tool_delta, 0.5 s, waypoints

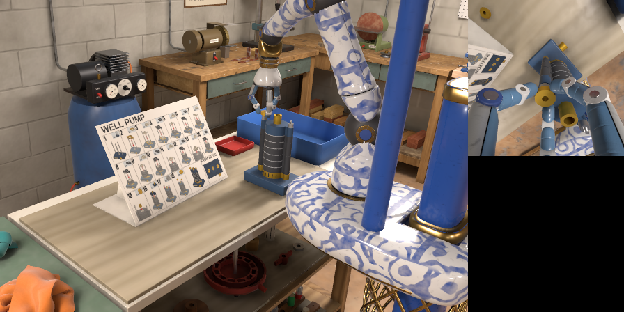R 124 479 1479, 0 100 0, 91 0 -41, 26, tips 0 -22 145, 20 3 145, -17 14 146. Base. Camera 737, 2 40 92, 100 -4 0

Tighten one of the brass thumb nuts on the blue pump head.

R500500499500500500515t500493501i505511501m492502500 B500500500
